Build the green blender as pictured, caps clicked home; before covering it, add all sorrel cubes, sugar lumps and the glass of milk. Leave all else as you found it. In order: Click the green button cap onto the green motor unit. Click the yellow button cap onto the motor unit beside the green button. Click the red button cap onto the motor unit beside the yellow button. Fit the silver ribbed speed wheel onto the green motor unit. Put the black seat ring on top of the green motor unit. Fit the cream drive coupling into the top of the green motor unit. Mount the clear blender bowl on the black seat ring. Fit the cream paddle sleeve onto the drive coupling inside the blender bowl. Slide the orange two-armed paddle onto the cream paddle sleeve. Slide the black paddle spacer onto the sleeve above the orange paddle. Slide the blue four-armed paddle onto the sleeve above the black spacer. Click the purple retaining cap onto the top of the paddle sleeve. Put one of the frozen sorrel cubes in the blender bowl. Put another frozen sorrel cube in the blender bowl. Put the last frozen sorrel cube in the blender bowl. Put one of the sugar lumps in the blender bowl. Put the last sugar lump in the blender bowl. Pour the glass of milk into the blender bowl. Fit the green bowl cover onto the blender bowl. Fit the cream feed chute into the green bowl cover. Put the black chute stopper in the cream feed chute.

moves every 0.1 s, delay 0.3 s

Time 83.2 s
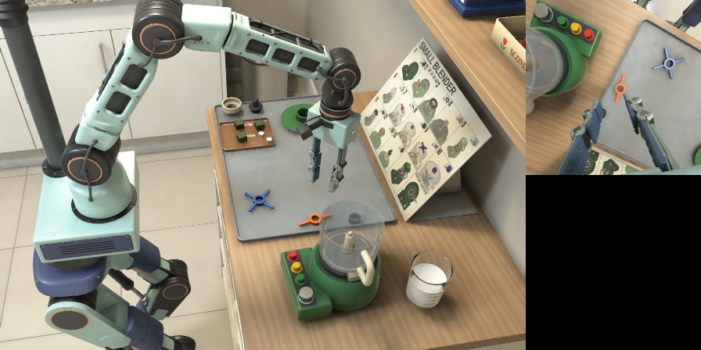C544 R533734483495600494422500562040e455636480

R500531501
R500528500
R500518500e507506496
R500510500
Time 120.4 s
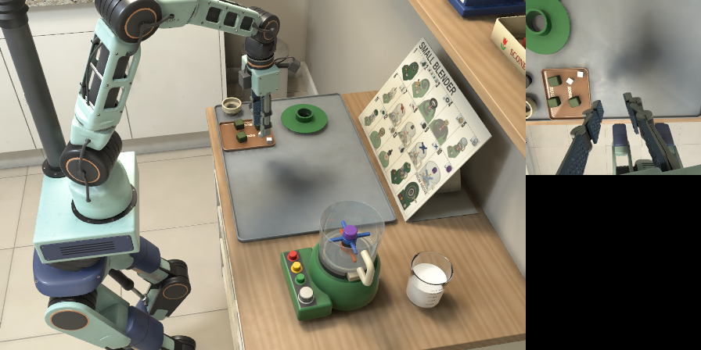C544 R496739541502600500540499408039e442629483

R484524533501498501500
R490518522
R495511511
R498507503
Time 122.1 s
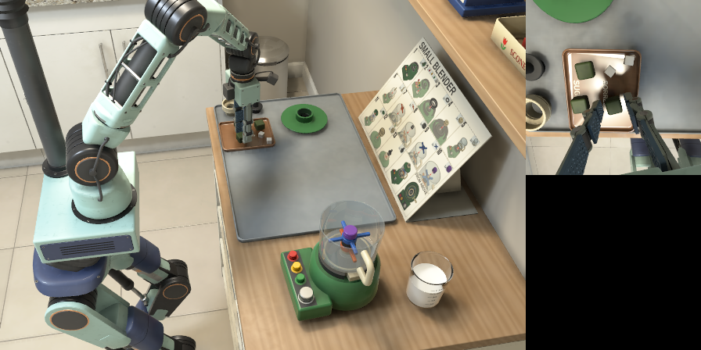C544 R485764561500600499544500410039e458640499

R500500500500500500485
hold
hold
hold
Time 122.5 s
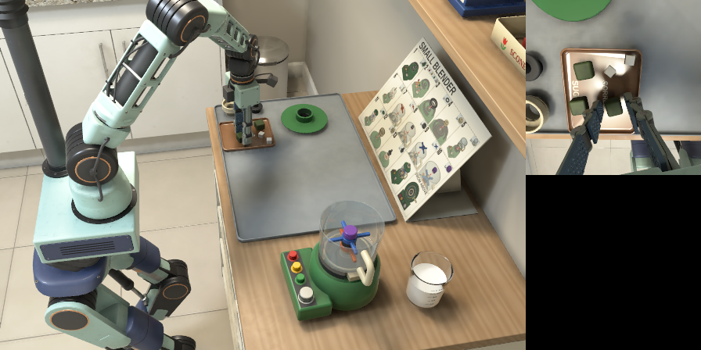C544 R485764561500600500544500410038e458640499

hold
hold
R503493495
R506485487500502500500e495492485
R512478474500507500500
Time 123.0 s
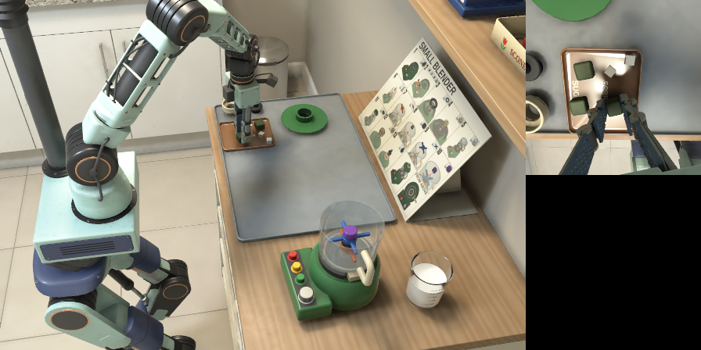C544 R485764561500600500544500410025e458640499

R517476462500511500500
R520475454500512500500
R522474450500513500500
R522475450500513500500
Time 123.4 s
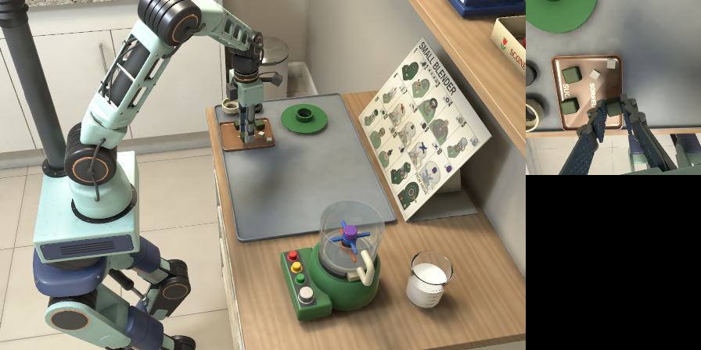C544 R490756550500600500535500406025e453635490

R522476451500512501500
R523475450499512500500
R523474449499513500500
R522475449499513500500
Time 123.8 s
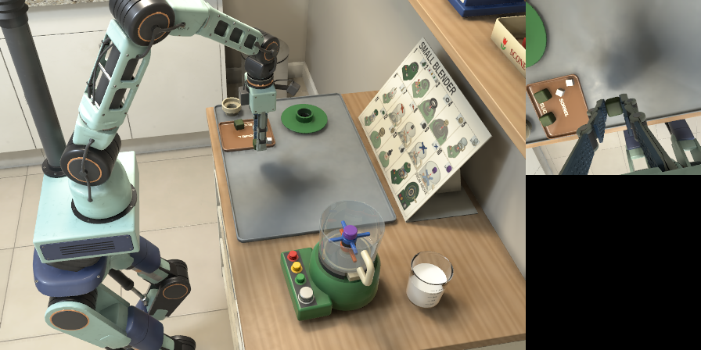C544 R500745529500600501517501401025e443629480

R522476450499512500500
R522476451500512500500
R522475450500513500500
R522476450499513500500e503502487
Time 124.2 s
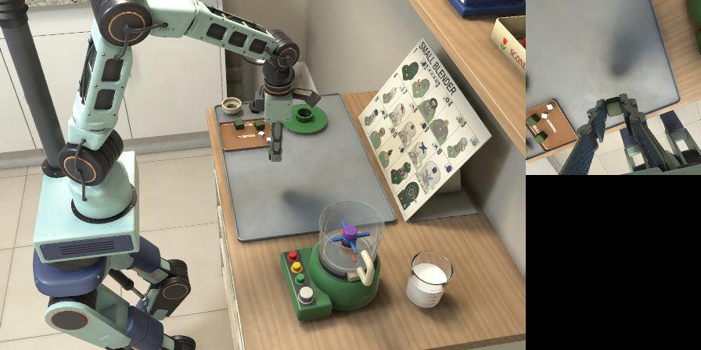C544 R509734506500600500498500400025e436626476

R523476450499512500500
R523475449499512500500
R522476451499512500500
R522476450499513500500
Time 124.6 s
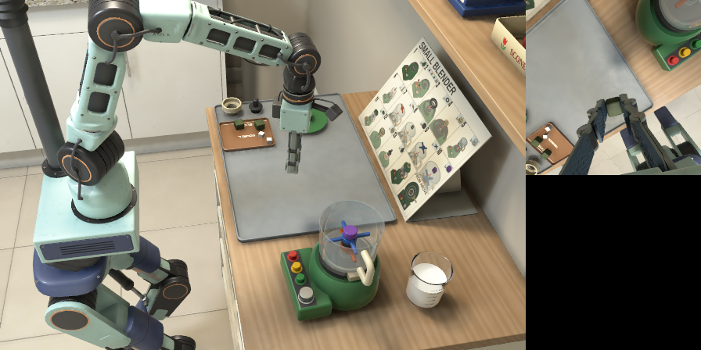C544 R519722484500600501478501402025e437627470

R522476450500513500500
R522477450500513500500
R522482452499512500500
R518498462499510500500
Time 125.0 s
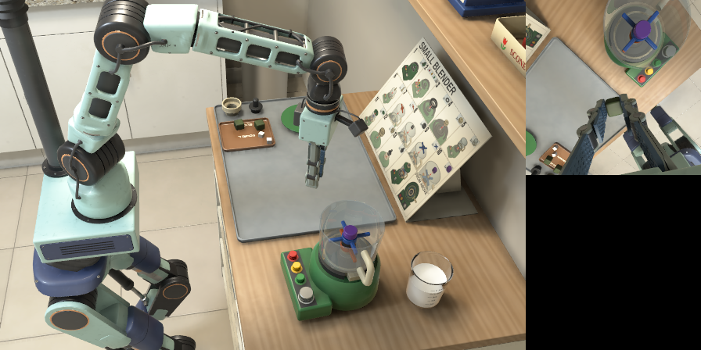C544 R529711462500600501460501408025e442630464

R513514473499507500500
R506526485
R503531494499501499500e503504492
R500529499
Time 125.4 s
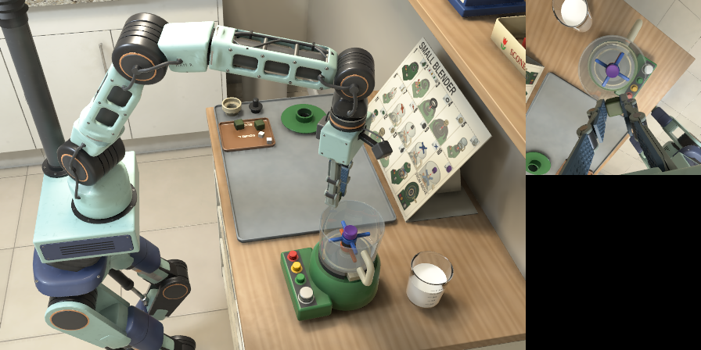C544 R536710445499600501447500415025e450636458

R500523500
R500514501
R500504501
hold
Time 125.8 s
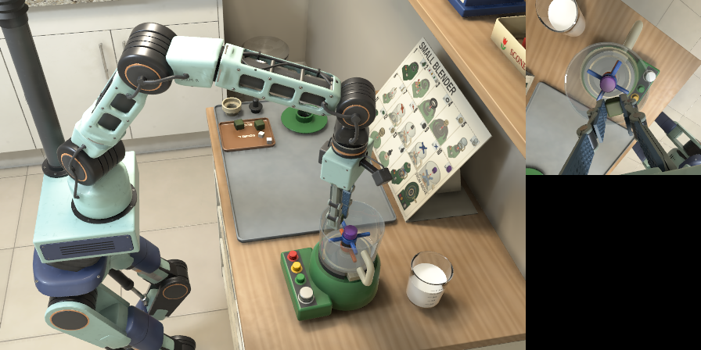C544 R537722443500600500446500416025e452637455

hold
R500500500500500500508
hold
hold
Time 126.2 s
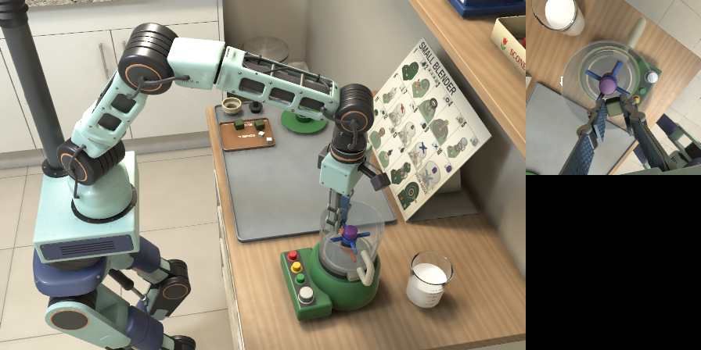C544 R537723444500600500446500416025e452637456

hold
R500498500
R500489500
R499476501
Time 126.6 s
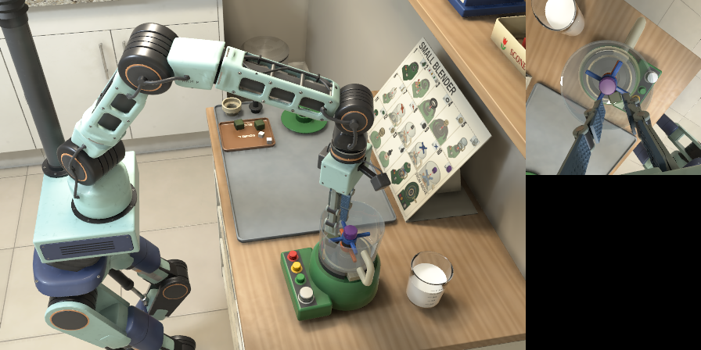C544 R537723444500600500446500416033e452637456

R497463508500501500500
R493458518500502500500
R486477535500505500500
R480500550500508500506
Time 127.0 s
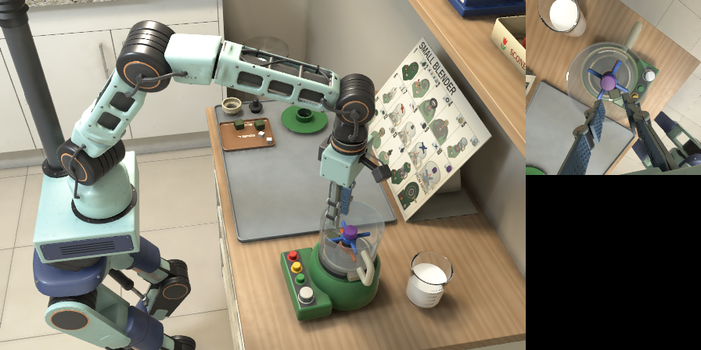C544 R536713445500600500445500416033e450635457

R477516556500508501500
R477520556501508501500
R477521554501508500500
R476521555500508500500
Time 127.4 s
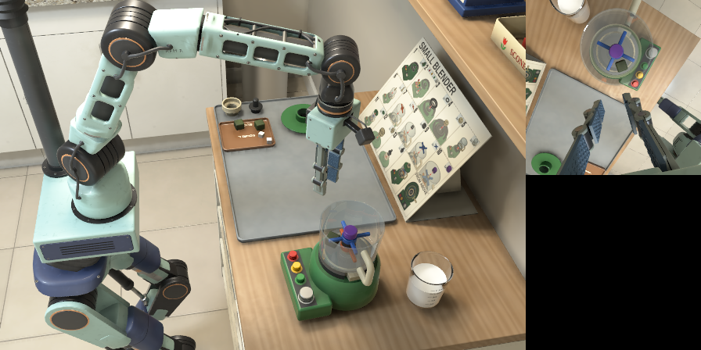C544 R528710464500600500438500422039e442629466

R476520556500508501500
R477521556501509501500
R478521554501508500500
R477521555500508500500e499500509
